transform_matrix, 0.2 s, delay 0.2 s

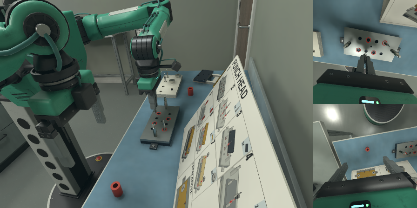R 467 -351 213, 0 0 -100, 0 100 0, 110. L 501 -35 80, -1 1 -100, -1 -100 -1, 6. Base. Camera 708 -582 454, -29 79 -54, 96 26 -13
right matrix: -1.000 -0.005 -0.004 0.467 -0.005 1.000 0.003 -0.351 0.004 0.003 -1.000 0.213; gripper: 0.110
left matrix: 1.000 -0.007 -0.010 0.501 -0.007 -1.000 0.007 -0.035 -0.010 -0.007 -1.000 0.080; gripper: 0.006
base: 0.000 0.000 0.000

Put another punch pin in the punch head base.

right matrix: -1.000 -0.005 -0.003 0.467 -0.005 1.000 0.003 -0.351 0.003 0.004 -1.000 0.213
left matrix: 1.000 -0.008 -0.004 0.506 -0.008 -1.000 0.001 -0.069 -0.004 -0.001 -1.000 0.064; gripper: 0.000
